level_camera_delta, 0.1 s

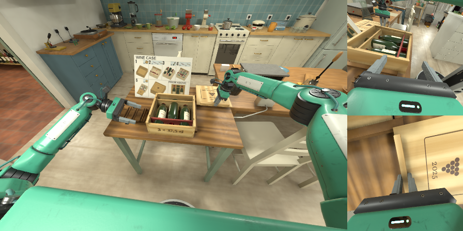R 292 523 616, -21 98 2, 11 0 99, 15. L -191 420 414, 94 35 -4, -4 0 -100, 100. Base. Head 7 46. Camera 565, 0 72 69, 100 0 0

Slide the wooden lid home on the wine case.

R500501500500500500485 L455514468498500486500
